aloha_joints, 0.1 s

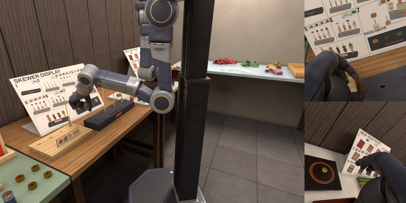R joints 98 3 26 120 45 -87 -47, 40 -560 253, 15 -31 -94, 40 -85 34, 96, tips 15 -12 123, 21 106 124, 4 106 125, -13 107 122, -28 104 102. L joints -14 3 -3 100 23 -69 -7, 413 8 119, -16 -27 -95, -88 47 1, 12, tips 15 -28 124, 15 -65 125, 7 -44 75, -10 -40 66, -21 -39 59. Torso joints 690. Base. Camera 200 857 497, -12 -91 -39, -99 13 -1
[-0.244, 0.046, -0.046, 1.738, 0.399, -1.206, -0.128, 0.12, 0.015, -0.028, 0.124, 0.015, -0.065, 0.125, 0.007, -0.044, 0.075, -0.010, -0.040, 0.066, -0.021, -0.039, 0.059, 1.718, 0.046, 0.449, 2.102, 0.791, -1.511, -0.814, 1.00, 0.015, -0.012, 0.123, 0.021, 0.106, 0.124, 0.004, 0.106, 0.125, -0.013, 0.107, 0.122, -0.028, 0.104, 0.102, 0.690, 0.000, 0.000, 0.000]

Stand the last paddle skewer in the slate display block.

[-0.164, 0.155, 0.017, 1.648, 0.473, -1.286, -0.267, 0.12, 0.015, -0.028, 0.124, 0.015, -0.065, 0.125, 0.007, -0.044, 0.075, -0.010, -0.040, 0.066, -0.021, -0.040, 0.059, 1.717, 0.046, 0.448, 2.102, 0.791, -1.510, -0.813, 1.00, 0.015, -0.012, 0.123, 0.021, 0.106, 0.124, 0.004, 0.106, 0.125, -0.013, 0.107, 0.122, -0.028, 0.104, 0.102, 0.690, 0.000, 0.000, 0.000]
